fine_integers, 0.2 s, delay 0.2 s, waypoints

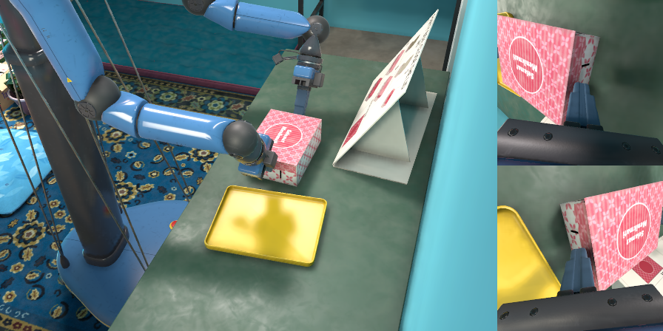R 498 -95 65, 8 57 -82, 12 81 58, 0. L 534 136 66, -8 -56 -82, 12 81 -57, 0. Base. Camera 764 -1058 956, -23 71 -66, 96 26 -5
49842,-9542,6546,2187,29467,9321,0,53399,13648,6584,-2205,-29552,9240,0,0,0,0

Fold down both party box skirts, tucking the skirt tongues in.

49123,-10704,8917,2022,29480,9330,16,52999,14964,8899,-2037,-29491,9314,6,-23,-62,-3
